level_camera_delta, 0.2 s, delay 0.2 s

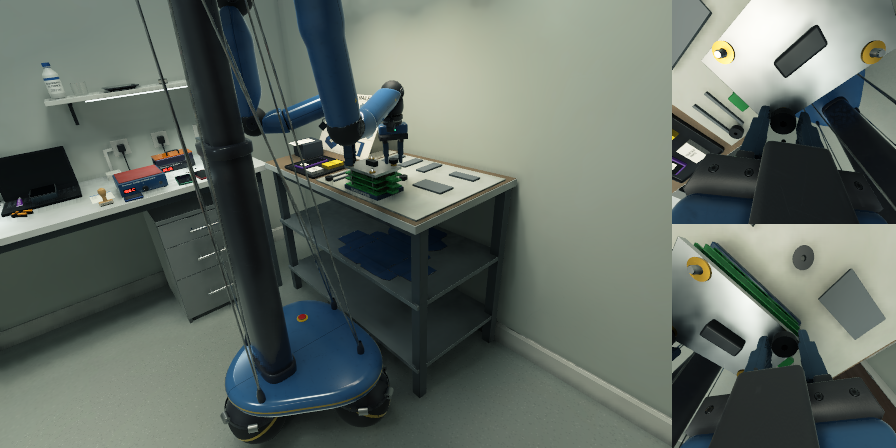R 163 394 1273, -1 100 0, 100 1 -1, 38. L 14 396 1314, 0 100 0, -25 0 -97, 38. Base. Camera 1296, -4 44 90, 100 10 0

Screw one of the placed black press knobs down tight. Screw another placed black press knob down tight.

R500500500500401499500 L500500500500400500500 B500500500
